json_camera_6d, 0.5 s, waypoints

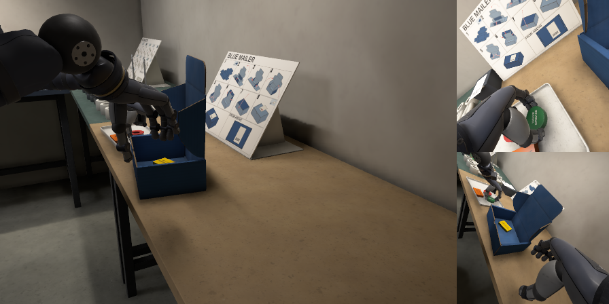R -150 -16 629, 7 87 48, 46 -46 76, 67, tips 15 6 125, 21 88 125, 4 88 125, -13 88 121, -28 90 109. L -274 -47 1131, -1 94 34, -83 19 -53, 43, tips 15 -16 124, 24 -74 125, 6 -74 126, -10 -40 60, -21 -40 55. Base. Camera 1170, 1 -94 -34
{"right": {"position": [-0.150, -0.016, 0.629], "rotation": [-0.887, -0.165, 0.431, 0.456, -0.461, 0.762], "gripper": 0.067, "thumb": [0.015, 0.006, 0.125], "index": [0.021, 0.088, 0.125], "middle": [0.004, 0.088, 0.125], "ring": [-0.013, 0.088, 0.121], "little": [-0.028, 0.090, 0.109]}, "left": {"position": [-0.274, -0.047, 1.131], "rotation": [0.565, 0.288, -0.773, -0.825, 0.189, -0.532], "gripper": 0.043, "thumb": [0.015, -0.016, 0.124], "index": [0.024, -0.074, 0.125], "middle": [0.006, -0.074, 0.126], "ring": [-0.010, -0.040, 0.060], "little": [-0.021, -0.040, 0.055]}, "base": [0.000, 0.000, 0.000]}

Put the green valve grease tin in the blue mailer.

{"right": {"position": [-0.150, -0.016, 0.629], "rotation": [-0.887, -0.165, 0.431, 0.456, -0.461, 0.762], "gripper": 0.068, "thumb": [0.015, 0.006, 0.124], "index": [0.021, 0.088, 0.125], "middle": [0.004, 0.088, 0.125], "ring": [-0.013, 0.088, 0.121], "little": [-0.028, 0.090, 0.109]}, "left": {"position": [-0.276, -0.118, 1.083], "rotation": [0.495, 0.304, -0.814, -0.869, 0.164, -0.467], "gripper": 0.029, "thumb": [0.016, -0.028, 0.123], "index": [0.024, -0.068, 0.124], "middle": [0.006, -0.068, 0.123], "ring": [-0.010, -0.042, 0.057], "little": [-0.022, -0.042, 0.051]}, "base": [0.000, 0.000, -0.001]}
